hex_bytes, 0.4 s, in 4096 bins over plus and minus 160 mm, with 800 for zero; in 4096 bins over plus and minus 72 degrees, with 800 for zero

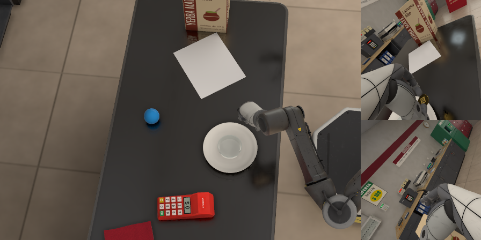R 273 1422 1312, -90 4 -44, -43 12 89, 104, tips 9 -10 133, 25 112 135, 7 113 135, -11 113 131. L 136 1780 799, 0 100 0, 59 0 -81, 10, tips 16 -31 122, 18 -67 123, 7 -48 71, -11 -46 63. Camera 1872, -6 91 41, 100 7 0

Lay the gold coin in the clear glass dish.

80080080080080080000080080080080080080080080080080080080049881B8997FD8085F3FFF800800800800800800800800800800800800
